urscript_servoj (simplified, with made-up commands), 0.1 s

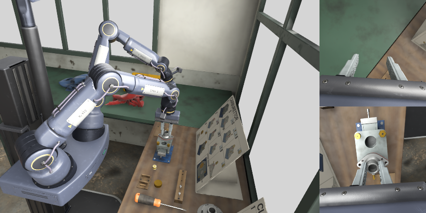R joints -50 64 -11 63 -5 68 -43, 456 178 106, 0 0 -100, -100 1 0, 25. L joints 55 13 35 104 136 -42 -146, 447 455 158, 32 21 -93, 55 -84 0, 63. Torso joints 454. Base. Camera 564 -691 757, -14 85 -50, 98 20 5
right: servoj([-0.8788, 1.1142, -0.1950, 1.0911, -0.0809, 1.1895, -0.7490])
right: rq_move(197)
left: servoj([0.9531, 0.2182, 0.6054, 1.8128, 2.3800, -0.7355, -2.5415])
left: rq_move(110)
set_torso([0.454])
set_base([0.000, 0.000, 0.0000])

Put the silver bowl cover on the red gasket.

right: servoj([-0.8814, 1.1276, -0.2035, 1.0946, -0.0723, 1.1738, -0.7522])
right: rq_move(255)
left: servoj([0.9527, 0.2203, 0.6049, 1.8116, 2.3788, -0.7354, -2.5411])
set_base([0.000, 0.000, -0.0001])
